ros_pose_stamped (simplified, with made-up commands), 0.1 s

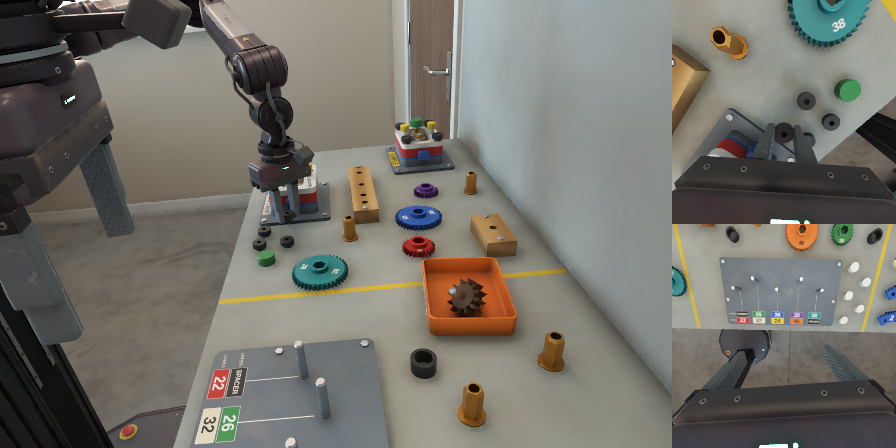R 340 -437 313, 0 0 -100, 0 -100 0, 110. L 458 112 47, 0 0 -100, -87 -49 0, 25. Base. Camera 483 -712 470, 8 87 -49, 99 -14 -9
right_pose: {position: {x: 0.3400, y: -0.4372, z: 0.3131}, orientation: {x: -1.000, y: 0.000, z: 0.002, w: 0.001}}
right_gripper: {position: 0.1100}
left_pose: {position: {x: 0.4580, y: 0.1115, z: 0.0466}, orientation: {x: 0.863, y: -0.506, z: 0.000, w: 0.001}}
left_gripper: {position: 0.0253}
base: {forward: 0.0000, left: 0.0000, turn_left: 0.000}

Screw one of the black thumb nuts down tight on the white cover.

right_pose: {position: {x: 0.3397, y: -0.4372, z: 0.3133}, orientation: {x: -1.000, y: 0.000, z: 0.001, w: 0.000}}
left_pose: {position: {x: 0.4554, y: 0.1242, z: 0.0941}, orientation: {x: 0.926, y: -0.377, z: 0.000, w: 0.001}}
left_gripper: {position: 0.0171}
base: {forward: 0.0000, left: -0.0001, turn_left: 0.000}
